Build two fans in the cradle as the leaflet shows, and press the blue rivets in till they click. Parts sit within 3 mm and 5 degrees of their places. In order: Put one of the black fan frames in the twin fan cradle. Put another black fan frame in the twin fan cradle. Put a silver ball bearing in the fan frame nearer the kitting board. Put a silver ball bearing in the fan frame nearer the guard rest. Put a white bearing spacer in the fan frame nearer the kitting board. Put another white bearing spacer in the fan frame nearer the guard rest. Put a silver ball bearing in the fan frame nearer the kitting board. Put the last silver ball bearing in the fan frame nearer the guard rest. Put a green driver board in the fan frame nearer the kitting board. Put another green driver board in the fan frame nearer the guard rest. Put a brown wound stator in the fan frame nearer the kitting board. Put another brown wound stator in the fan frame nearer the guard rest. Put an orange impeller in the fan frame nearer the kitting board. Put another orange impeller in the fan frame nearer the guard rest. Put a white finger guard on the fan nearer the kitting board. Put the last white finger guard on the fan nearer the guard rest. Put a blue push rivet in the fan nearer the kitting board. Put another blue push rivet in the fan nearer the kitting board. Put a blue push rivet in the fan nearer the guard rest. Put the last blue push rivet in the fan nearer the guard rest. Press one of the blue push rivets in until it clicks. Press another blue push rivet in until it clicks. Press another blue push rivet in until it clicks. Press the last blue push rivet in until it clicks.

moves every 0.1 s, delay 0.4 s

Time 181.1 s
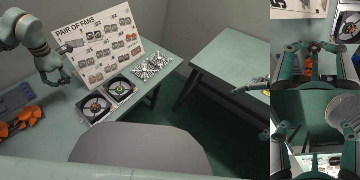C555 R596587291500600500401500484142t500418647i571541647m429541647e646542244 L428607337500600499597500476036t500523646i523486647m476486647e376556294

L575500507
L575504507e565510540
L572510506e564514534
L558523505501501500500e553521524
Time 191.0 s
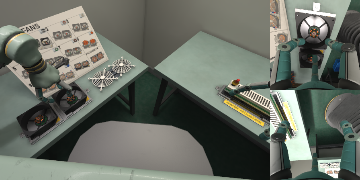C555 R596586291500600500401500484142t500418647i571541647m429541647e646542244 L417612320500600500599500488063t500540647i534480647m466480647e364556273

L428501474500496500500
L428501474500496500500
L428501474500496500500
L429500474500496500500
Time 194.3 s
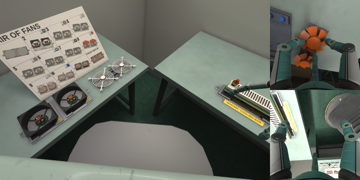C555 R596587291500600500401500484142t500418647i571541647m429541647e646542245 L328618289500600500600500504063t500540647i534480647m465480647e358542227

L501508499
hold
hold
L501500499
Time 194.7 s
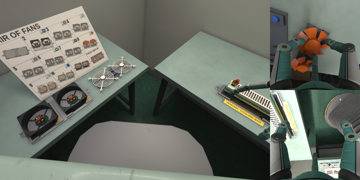C555 R596587291500600500401500484142t500418647i571541647m429541647e646542245 L329624289500600500600500505063t500540647i534480647m465480647e357543228

Li500500499
hold
Lt500496500i496502500m504502500
Lt500495500m505503499
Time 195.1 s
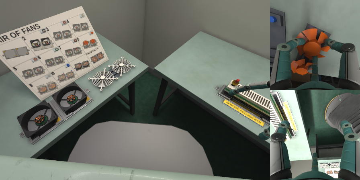C555 R596587291500600500401500484142t500418647i571541647m429541647e646542245 L329626289500600501600500505064t500540647i535480647m465480647e357543228

Lt500495500m505503500
Lt500495500i496502500m505503500
Lt500495500i495502500m500499500
Lt500495500i495502500m500499500
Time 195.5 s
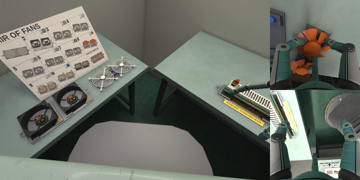C555 R596587291500600500401500484142t500418647i571541647m429541647e646542245 L329626289500600501600500505061t500538647i534481646m467481647e357543228

Lt500495500i495502500
Lt500495500i500499500
Lt500495500
Lt500495500
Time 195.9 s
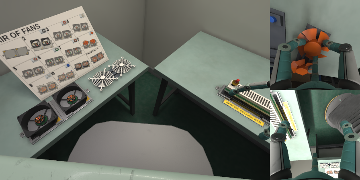C555 R596587291500600500401500484142t500418647i571541647m429541647e646542245 L329626289500600501600500505053t500532647i532482647m469483647e357543228

Lt500495500
Lt500495500
Lt500497499i494503499m506504499
Lt500494497i487508496m513508496
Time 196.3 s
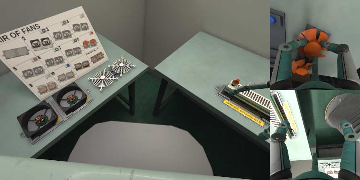C555 R596587291500600500401500484142t500418647i571541647m429541647e646542245 L329626289500600501600500505049t500525647i531483647m468482647e357543228

Lt500490494i481511493m519511493
Lt500488494
Lm518508494
Lt500489496
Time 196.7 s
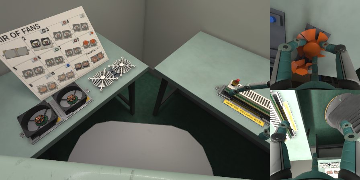C555 R596587291500600500401500484142t500418647i571541647m429541647e646542245 L329626289500600501600500505047t500522647i531482647m469482647e357543229

hold
hold
L500497499
L500494499
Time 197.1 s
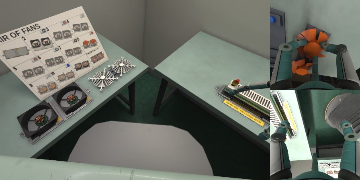C555 R596587291500600500401500484142t500418647i571541647m429541647e646542245 L329626289500600500600500505044t500522646i530484646m470483646e357543229

L500487499
L501479499
L503467499
L507458500
L523459502500499500500e503490487
L541466505500498500500e503492487
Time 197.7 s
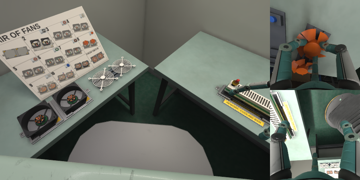C555 R596587291500600500401500484142t500418647i571541647m429541647e646542244 L328625289500600501600500505044t500522646i530484646m470483646e358543228

L557478508i482508494m518507494e502496490
L565487509500497500500e501499495
L569493510500497500500e500501499
L570497510500497500500e499503504
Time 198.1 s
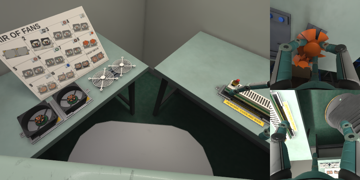C555 R596587291500600500401500484142t500418647i571541647m429541647e646542245 L332614289500600500600500505044t500522646i530484646m470483646e358539225

L570498510500497500500e498505509
L570499509500497500500e497507514
L570498509e496510519
L570498509500497499500
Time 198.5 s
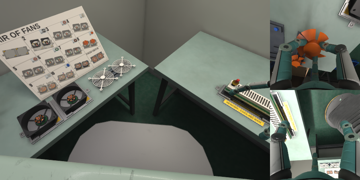C555 R596586291500600500401500484142t500418647i571541647m429541647e646542245 L350610292500600500600500508044t500522646i530483646m470483646e359539223

L570499510
L569500510500497499500
L563503509m519506494
L556507507500497500500
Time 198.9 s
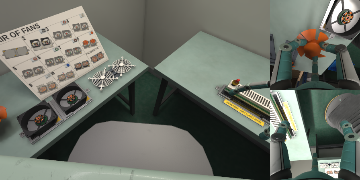C555 R596587291500600500401500484142t500418647i571541647m429541647e646542245 L372610295499600500599501511044t500522646i530483646m470483646e357541228

L541512505
L527514503
L514511501
hold
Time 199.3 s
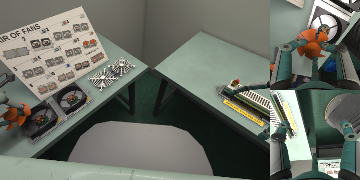C555 R596587291500600500401500484142t500418647i571541647m429541647e646542244 L392611299500600500599500513044t500521646i530483646m471483646e357545240

hold
hold
hold
L501504500501503501500t500491496i481507494
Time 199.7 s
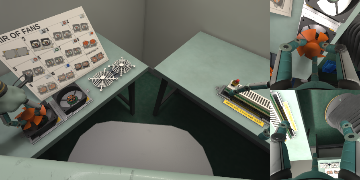C555 R596587291500600500401500484142t500418647i571541647m429541647e646542244 L401615300500600500599500515044t500521646i531483646m471482646e357548246

L501509501501505502500
L501513501501506502500
L501513501
L500511500501502501500
L500509499
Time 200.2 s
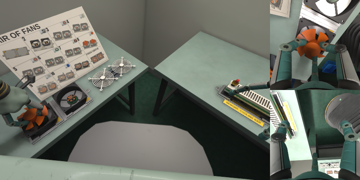C555 R596587291500600500401500484142t500418647i571541647m429541647e646542244 L401616300499600501599501513044t500521646i530483646m471482646e357548246

L500508499
L500508499
L500508499
L500509499
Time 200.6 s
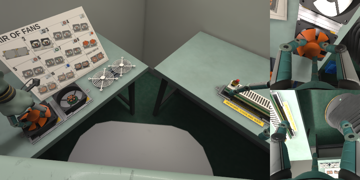C555 R596587291500600500401500484142t500418647i571541647m429541647e646542244 L401620301498600501599502510044t500521646i530483646m471482646e357549247

L500509499
L500508499
L500506499
L500504499i480507493
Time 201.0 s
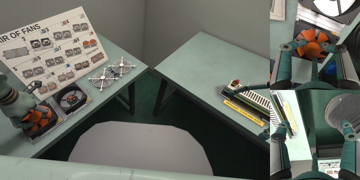C555 R596587291500600500401500484142t500418647i571541647m429541647e646542244 L401623301498600502600502510044t500521646i530483646m471482646e357549248

hold
hold
hold
hold
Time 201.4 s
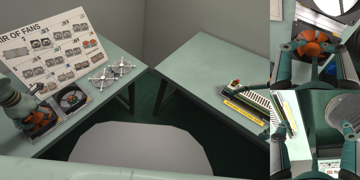C555 R596587291500600500401500484142t500418647i571541647m429541647e646542244 L401626301498600502600502510044t500521646i530483646m471482647e357550249

Lt500496498i490504497m510504497
Lt500501500i499500500m501500500
Lt500502500i501499500m499499500
Lt500503500i502499500m498499500
Lt500503500i503498500m497498500
Lt500511501i506496500m494496500
Lt500512501m495497500
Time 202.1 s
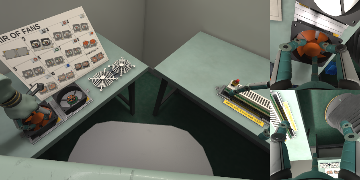C555 R596587291500600500401500484142t500418647i571541647m429541647e646542244 L401626301498600502600502510047t500523646i532482647m469482647e357550249

Lt500510501i502498500m498500500
Lt500506500m501501500
Li497502500
Li496503500m502501500
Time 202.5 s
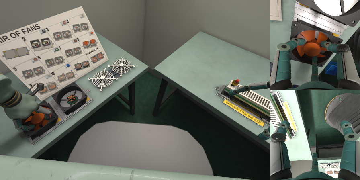C555 R596587291500600500401500484142t500418647i571541647m429541647e646542244 L401626301498600502600502510061t500532646i537479647m465479647e357550249

Li497502500m502502500
Li498501500
hold
Lt500502501m501500500
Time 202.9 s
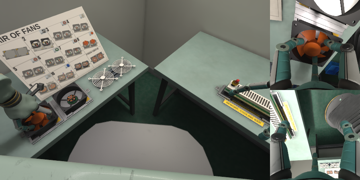C555 R596587291500600500401500484142t500418647i571541647m429541647e646542244 L401626301498600502599502510062t500537646i535480647m465480647e357550249

hold
Lt500503501
L501495499500499500500t500505500i501499500m499499500
L501487499500497500500t500506500
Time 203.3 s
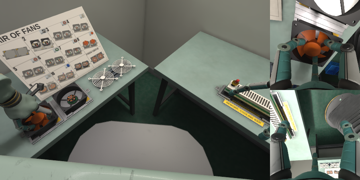C555 R596587291500600500401500484142t500418647i571541647m429541647e646542244 L401626301498600502600502510060t500537646i534481647m467481647e357550249

L496477498500495500500t500506500
L488468495500492500500
L473467490500490500500t500501500m499500500
L456474484500488500500t500498500e499484455
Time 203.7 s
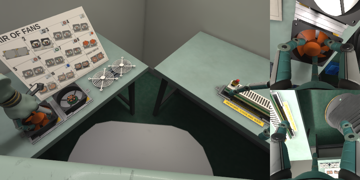C555 R596587291500600500401500484142t500418647i571541647m429541647e646542244 L401624301498600502599502511063t500540647i534480647m466480647e357550248

L443483480500486499500t500497500e501483447
L435492478500485499500e503485446
L432496477500485499500e505487451
L431498477500485500500
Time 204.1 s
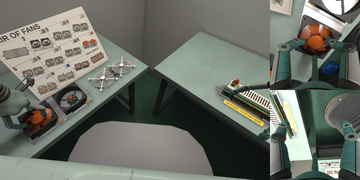C555 R596587291500600500401500484142t500418647i571541647m429541647e646542244 L395616299498600501598502520065t500542647i535480647m466480647e356546241

L431499477500486500500
L431499477500485500500
L432499476500485500500
L431498476500485500500e505495481
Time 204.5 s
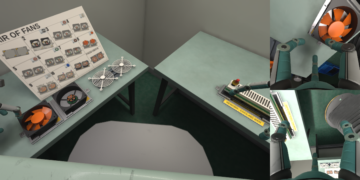C555 R596586291500600500401500484142t500418647i571541647m429541647e646542245 L375614292499600501594501535064t500540647i535480647m465480647e358541225

L431498476500486500500e504497486
L431499476500486500500e502501492
L432499477500486500500e500502499
L432499477500485500500e499503503
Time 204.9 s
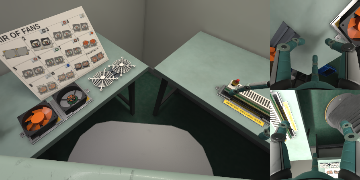C555 R596587291500600500401500484142t500418647i571541647m429541647e646542245 L354614286499600501587500549064t500540647i535480647m465480647e360538217

L432499477500485500500e497504510
L432498477500485500500e496505515
L435499477500486500500e495506520
L440500478500487501500e494509523
